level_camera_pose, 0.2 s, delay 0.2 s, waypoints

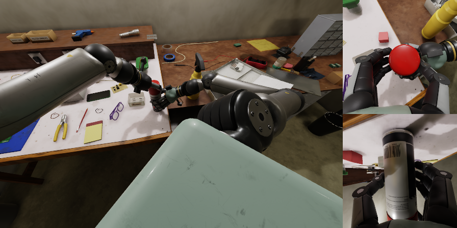R -90 504 477, -86 50 10, -11 1 -99, 58, tips 0 -38 144, 23 39 146, 0 37 146, -23 32 147. L -101 402 473, 26 77 58, 93 -3 -37, 59, tips 0 47 145, 23 -26 147, 0 -30 147, -23 -25 146. Camera 585, 0 80 59, 100 0 0
R478626369414550510489501401058t500500500i500500500m500500500r500500500 L475601368526577558593497463059t500500500i500500500m500500500r500500500

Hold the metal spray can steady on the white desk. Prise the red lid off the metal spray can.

R478626369414550510488500401043t500527493i500487498m500485497r500483496 L475597368529577557592492463044t500471495i500516496m500514497r500514496
